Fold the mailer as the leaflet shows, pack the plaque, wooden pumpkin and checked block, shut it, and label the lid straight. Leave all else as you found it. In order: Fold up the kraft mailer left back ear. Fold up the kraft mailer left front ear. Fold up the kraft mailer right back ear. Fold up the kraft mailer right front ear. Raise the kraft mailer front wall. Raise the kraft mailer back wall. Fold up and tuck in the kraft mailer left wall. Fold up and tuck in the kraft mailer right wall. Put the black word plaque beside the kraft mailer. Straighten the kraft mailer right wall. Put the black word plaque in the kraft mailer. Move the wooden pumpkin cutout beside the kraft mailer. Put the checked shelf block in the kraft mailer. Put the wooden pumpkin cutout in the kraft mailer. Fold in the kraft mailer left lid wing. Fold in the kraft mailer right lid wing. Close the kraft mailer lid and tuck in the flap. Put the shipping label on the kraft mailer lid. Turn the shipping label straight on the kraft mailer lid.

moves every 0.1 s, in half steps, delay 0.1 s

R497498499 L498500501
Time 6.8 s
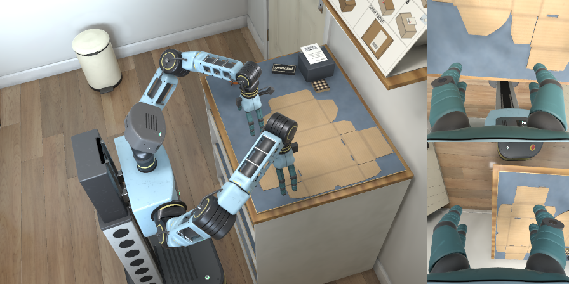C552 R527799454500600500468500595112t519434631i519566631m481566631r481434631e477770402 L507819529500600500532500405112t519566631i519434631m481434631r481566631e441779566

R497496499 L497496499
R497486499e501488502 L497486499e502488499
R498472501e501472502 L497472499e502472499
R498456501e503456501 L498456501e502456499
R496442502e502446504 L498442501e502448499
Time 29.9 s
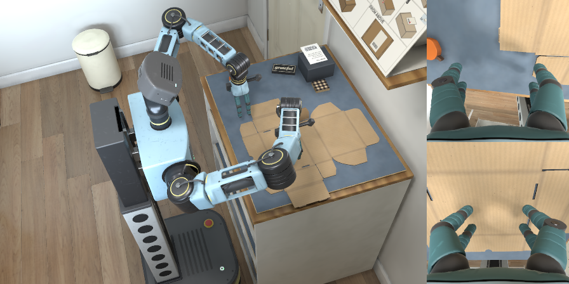C552 R540841509501600499527499404079t519452631i519548631m481547632r481452631e522768436 L496837569497599513527513405112t519566631i519434631m481434631r481566631e441769609

hold
hold
hold
hold
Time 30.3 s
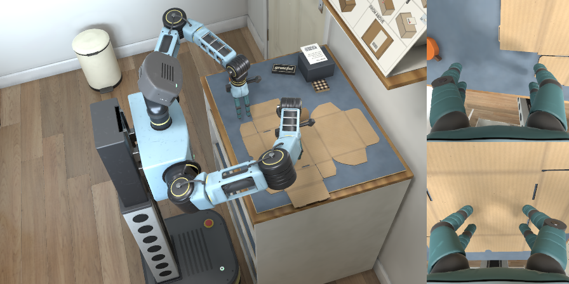C552 R540841509501600499527499404079t519452631i519548631m481547632r481452631e522768436 L496839569496599513527514405112t519566631i519434631m481434631r481566631e441769610

hold
R500500496 L500498496
hold
hold
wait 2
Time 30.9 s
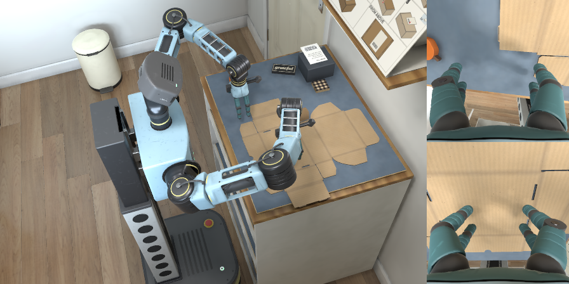C552 R541841508501600499527499404079t519452631i519548631m481547632r481452631e522768436 L496839568496599513527514405112t519566631i519434631m481434631r481566631e441769609

R499516498501500502500 L498520501
R499532498 L498536501
R499542498 L500542500e511524504
R499540498 L501534497502500499500e511524504
R499534498502498499500 L499522498
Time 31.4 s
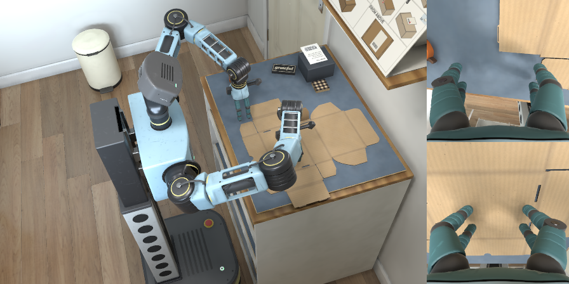C552 R541845509500600500527500404079t519452631i519548631m481547632r481452631e523770437 L496843569496599513527514405112t519566631i519434631m481434631r481566631e442771610

R497526497 L499514498
R497520497m500501500 L501506488
L506504480
R498520496501500502500t500499500
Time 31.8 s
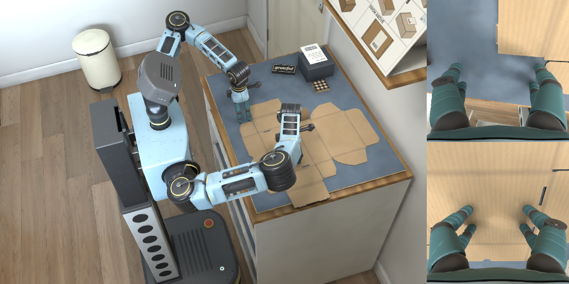C552 R541847509500600500528500404080t519452631i519548631m481548631r481452631e523772437 L496846568497599514527514405112t519566631i519434631m481434631r481566631e443773610

hold
Lr500503499
L502498495t500504498r500504498
Rr500499500 L502488495t500505498r500505498
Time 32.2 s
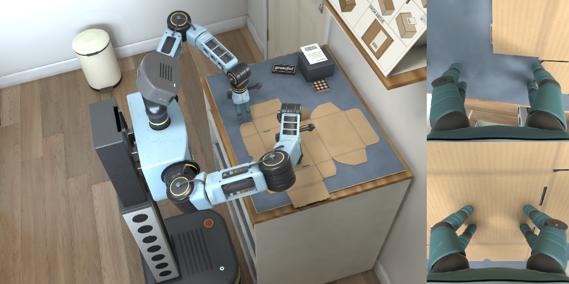C552 R541847509500600500528500404080t519453631i519549631m481548631r481452631e523772437 L497846567497599513527514405112t519563632i519434631m481434631r481563633e445773609

L502478495t500506498r500506497
Rt500498501 L503466492r500507497
Ri500498501 L505458487t500507497r500507497
Rr500499501 L506450480t500507497r500507497
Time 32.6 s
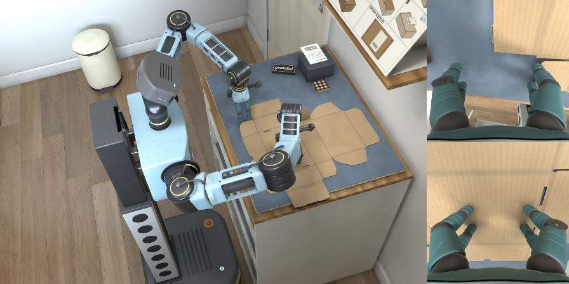C552 R541847509500600500528500404080t519453631i519549631m481548631r481452631e523772437 L497843566496599514527514405112t519563632i519434631m481434631r481563632e445772609

Rt500497500 L508448470t500508497r500508497
L512450459r500509497
R498520496m500500501 L515454451t500509497
L516462440t500509496r500509496e542466472
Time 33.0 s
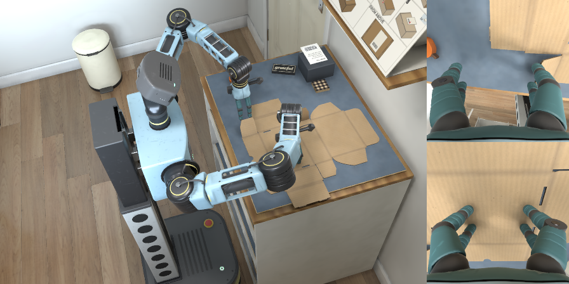C552 R541847509500600500528500404080t519453631i519549631m481548631r481452631e523772437 L498834562497599514527514405112t519563632i519434631m481434631r481563632e446769608

Rr500501500e499502507 L519474432t500509496r500509496e551466468
Ri500497501m500499501 L521490426e560468459
Rt500502500i500495500m500495500r500504500 L522504424
Rt500505500i500492500m500492500r500508500 L522518424t500500499r500500501
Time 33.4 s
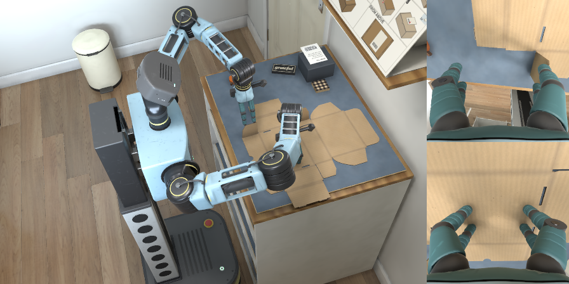C552 R541847509500600500528500404081t519451631i519548631m481548631r481451631e523771437 L501830552497599513527513405112t519573628i519434631m481434631r481573628e454764603

Rt500506500 L520532425t500498501r500498501
Rm500493501 L519546432t500496502r500496502
Rt500504501i500494501m500495501r500506501 L515556442t500495502r500495502
Ri500496501m500496501r500504501 L511562457t500495502r500494502
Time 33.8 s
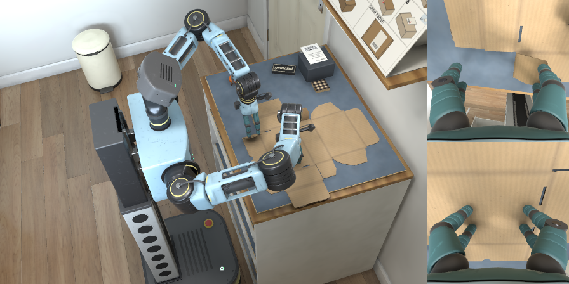C552 R541847509500600500528500404080t519452631i519548631m481548631r481452631e523771438 L504835541496599514527514405112t518571629i519434631m481434631r481571629e465762595

Rt500502501i500497501m500497501r500503501 L508562470t500495502r500494502
Rm500498501r500502501 L503546483t500495502
Rt500501500i500498500 L501520493t500495502r500495502
Rr500501500 L501474497r500495502
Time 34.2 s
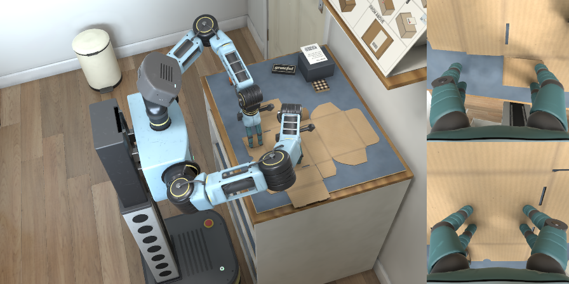C552 R541847509500600500528500404080t519452631i519548631m481548631r481453631e523771437 L506843536496599514527514405112t518567631i519434631m481434631r481567630e472765591

Rm500499500 L500438500e485470500
Ri500498501 L500404504t500500501r500498501e475458503
Rm500499501 L497396508t500501500r500501500e468458508
L497422508r500502499e475470507
